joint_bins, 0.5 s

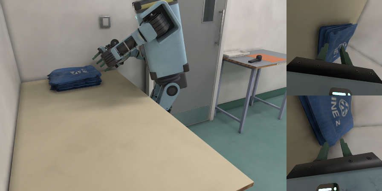R joints 3 18 11 124 -141 64 -110, 445 -299 128, 75 30 -59, 54 22 81, 38. L joints 68 -11 -102 96 5 -113 27, 363 -109 122, 80 12 -59, 56 22 80, 38. Torso joints 495. Base. Camera 184 1405 572, -7 -91 -41, -100 7 0

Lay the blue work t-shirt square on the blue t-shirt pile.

147 129 125 148 120 161 150 106 200 122 105 158 220 123 185 107 128 128 128 128
